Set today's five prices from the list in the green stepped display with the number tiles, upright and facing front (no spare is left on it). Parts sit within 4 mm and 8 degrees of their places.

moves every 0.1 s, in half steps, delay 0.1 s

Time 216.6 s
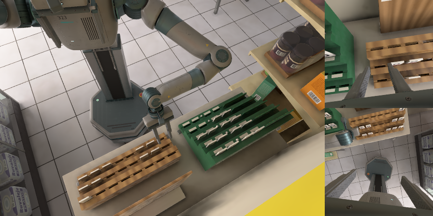C564 R434628372500600500401500486128e352575355 L499746324521590462412500452051e556683395

L382502437e410526396
L396510440e413526411
L420516448e429522435
L447518460
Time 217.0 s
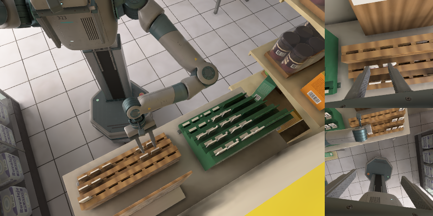C564 R434628372500600501401500486128e352575356 L481747313521590462412500452051e542687379

L470516473
hold
hold
hold
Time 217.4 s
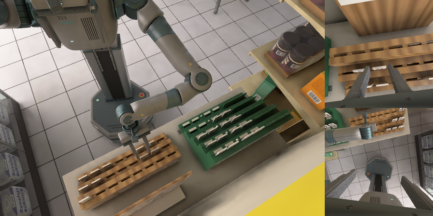C564 R434628372500600500401500486128e352575356 L478750310521590462412500452051e538688376

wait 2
L500516497
L503534492
L505546487
L505546487
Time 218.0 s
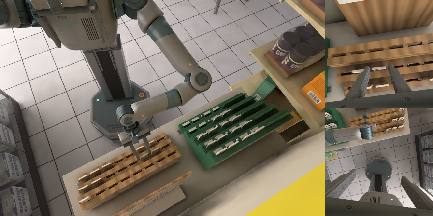C564 R434628372500600500401500486128e352575356 L478753309521590462412500452051e537690377

L503534492
L502520496
L500510500
hold
